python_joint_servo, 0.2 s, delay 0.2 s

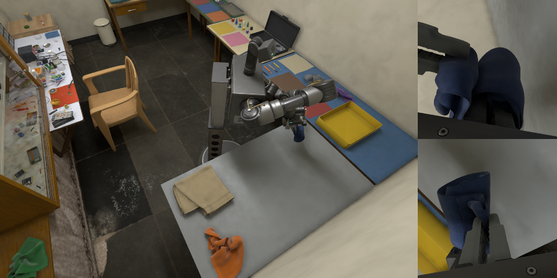R joints 113 -11 -128 134 -68 -27 147, 426 -88 922, 49 -6 -87, -87 10 -49, 7. L joints 34 8 -38 81 -62 10 92, 472 -111 897, -11 -98 -14, 40 8 -91, 5. Torso joints 732. Base. Camera -115 -977 2038, -3 56 -83, 100 7 1
right.servo_j([1.972, -0.183, -2.230, 2.334, -1.190, -0.464, 2.565])
right.gripper.move(0.007)
left.servo_j([0.600, 0.146, -0.671, 1.414, -1.087, 0.168, 1.607])
left.gripper.move(0.005)
torso.move(0.732)
base.move(0.000, 0.000, 0.000)

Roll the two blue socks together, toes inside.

right.servo_j([1.948, -0.152, -2.237, 2.296, -1.169, -0.463, 2.493])
right.gripper.move(0.005)
left.servo_j([0.648, 0.152, -0.715, 1.367, -1.059, 0.212, 1.408])
